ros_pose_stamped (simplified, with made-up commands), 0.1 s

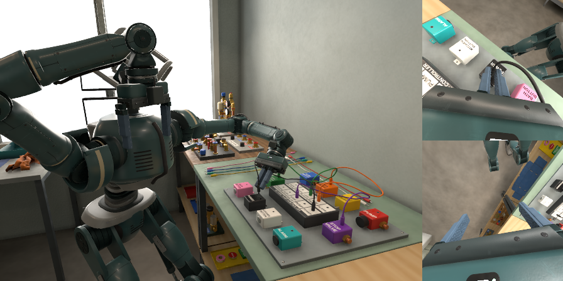R 300 -189 367, 0 0 -100, 0 100 0, 110. L 399 231 96, -14 -73 -67, -98 19 0, 10. Base. Camera 750 -601 519, -54 80 -27, 83 55 -3
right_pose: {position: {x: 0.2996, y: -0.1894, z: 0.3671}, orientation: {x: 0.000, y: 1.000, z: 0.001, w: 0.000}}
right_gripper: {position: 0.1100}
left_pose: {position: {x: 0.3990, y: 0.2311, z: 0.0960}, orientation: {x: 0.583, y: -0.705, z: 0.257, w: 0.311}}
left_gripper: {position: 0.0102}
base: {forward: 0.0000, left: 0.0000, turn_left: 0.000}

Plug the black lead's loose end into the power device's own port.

left_pose: {position: {x: 0.3991, y: 0.2311, z: 0.0870}, orientation: {x: 0.583, y: -0.705, z: 0.257, w: 0.311}}
left_gripper: {position: 0.0002}
base: {forward: -0.0002, left: 0.0000, turn_left: 0.000}
